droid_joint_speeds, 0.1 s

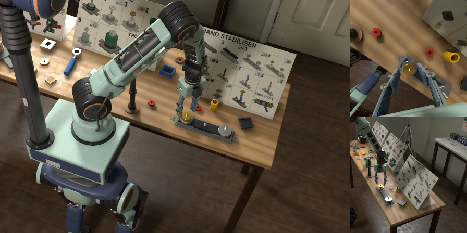R joints 52 41 22 117 -32 28 -58, 383 -240 78, 0 0 -100, 79 -61 0, 58. Torso joints 389. Base. Camera -749 -426 1425, 62 13 -77, 32 -94 11

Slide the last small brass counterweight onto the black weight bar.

[-0.27, -0.08, 0.23, 0.00, -0.07, 0.16, 0.52, 0.58, 0.000, 0.000, 0.000, 0.00]
